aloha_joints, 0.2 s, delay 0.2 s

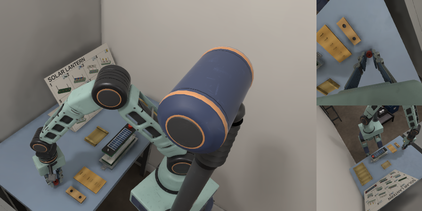R joints -40 38 1 109 -1 33 49, 387 310 46, 1 1 -100, 13 99 1, 21. Torso joints 359. Base. Camera -154 472 1025, 41 -59 -70, -72 -68 15
[-0.700, 0.658, 0.018, 1.894, -0.021, 0.581, 0.862, 0.15, 0.359, 0.000, 0.000, 0.000]

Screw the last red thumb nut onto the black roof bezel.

[-0.582, 0.537, 0.154, 1.900, -0.122, 0.711, 0.451, 0.00, 0.359, 0.000, 0.000, 0.000]
